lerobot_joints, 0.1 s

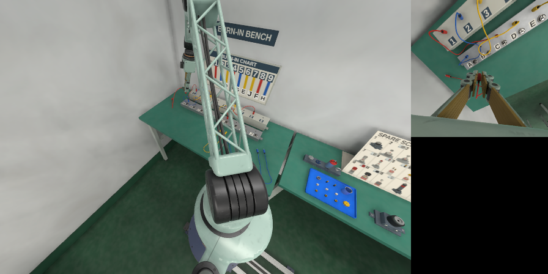R joints 45 53 77 14 52 -102, 736 -613 1014, 13 14 -98, -75 67 -1, 12. Torso joints 224. Base. Camera 23 147 1648, 36 -52 -78, -82 -57 0
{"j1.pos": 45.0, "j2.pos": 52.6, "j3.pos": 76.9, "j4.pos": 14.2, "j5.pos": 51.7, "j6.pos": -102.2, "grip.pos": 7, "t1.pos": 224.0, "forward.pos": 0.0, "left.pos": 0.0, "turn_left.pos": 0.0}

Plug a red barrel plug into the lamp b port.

{"j1.pos": 49.4, "j2.pos": 52.7, "j3.pos": 79.3, "j4.pos": 25.5, "j5.pos": 51.8, "j6.pos": -109.3, "grip.pos": 0, "t1.pos": 224.0, "forward.pos": -0.1, "left.pos": 0.0, "turn_left.pos": 0.0}
